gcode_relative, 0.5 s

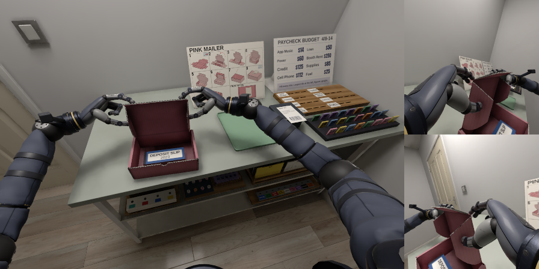R 617 -62 988, -5 92 -38, 81 26 52, 60, tips 14 9 124, 24 85 126, 6 84 126, -10 40 66, -21 39 59. L 624 141 987, -10 -92 -38, -80 31 -52, 60, tips 15 -9 125, 24 -84 126, 6 -84 125, -10 -40 66, -22 -39 60. Base. Head -12 45. Camera 131 -16 1329, 70 -14 -70, -20 -98 0

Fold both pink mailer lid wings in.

T1 G91 G1 X-24.7 Y1.4 Z-6.4 A1.6 B-12.3 C1.8 S59.6
T1 M100 (thumb) 1.4 -0.5 -0.1
T2 G91 G1 X-25.7 Y0.9 Z-6.7 A-2.5 B-11.7 C-1.6 S59.1
